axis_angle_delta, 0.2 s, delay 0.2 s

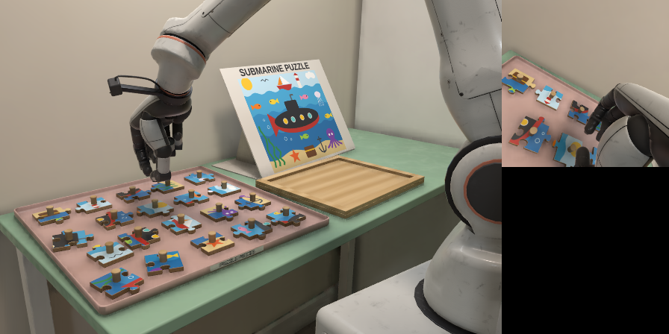R 635 218 76, -1 0 -100, 100 -5 -1, 12, tips 24 42 155, 25 90 157, 9 61 105, -14 57 94, -31 55 85. Base. Camera -204 538 374, 80 -53 -30, -55 -83 -1

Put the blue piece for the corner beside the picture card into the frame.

position: 0.0 -0.1 -0.1; gripper: 1.0; thumb: 0.0 0.3 -0.1; index: 0.0 0.0 -0.1; middle: 0.0 0.0 0.0; ring: 0.0 0.0 0.0; little: 0.0 0.0 0.0
base: 0.0 0.0 0.0
